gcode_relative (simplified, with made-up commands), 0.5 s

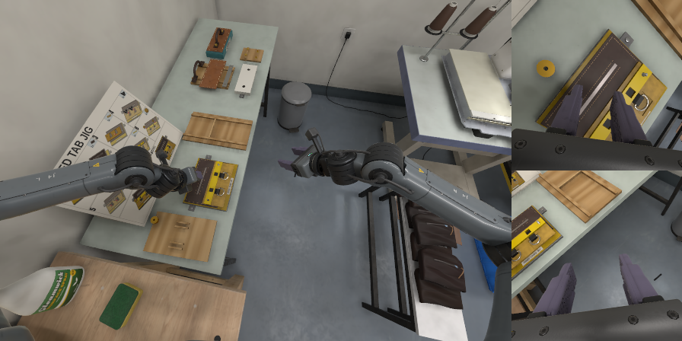R 528 -98 981, 49 51 -70, 72 -70 0, 58. L 475 239 899, 41 -6 -91, 33 -92 21, 38. Base. Camera 220 2 1550, 41 2 -91, 4 -100 0

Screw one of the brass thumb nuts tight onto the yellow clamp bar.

T2 G91 G1 X4.2 Y64.5 Z-17.2 A2.1 B21.3 C32.5 S37.9
